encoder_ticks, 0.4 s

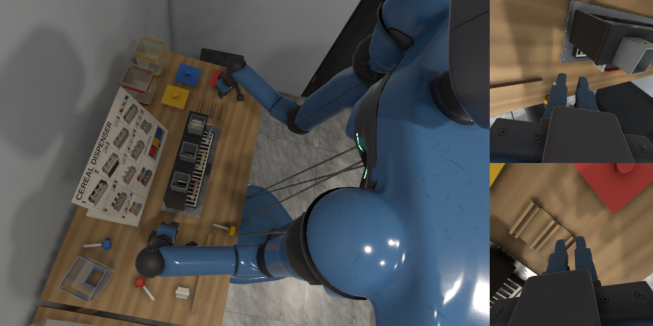R joints 24 4 82 0 -76 -1, 462 -382 90, 16 -7 -98, -39 -92 0, 14. L joints 26 -9 107 31 -108 -5, 358 228 182, 5 -53 -85, 23 -82 52, 15. Torso joints 805. Base. Camera 249 336 1179, -1 -39 -92, -90 -40 18
2317,2095,2978,2050,1187,2040,14,2343,1943,3266,2403,823,1992,15,805,0,0,2048

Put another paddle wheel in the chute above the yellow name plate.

2317,2095,2978,2050,1187,2041,14,2611,2021,3048,2401,796,1696,15,805,0,0,2048
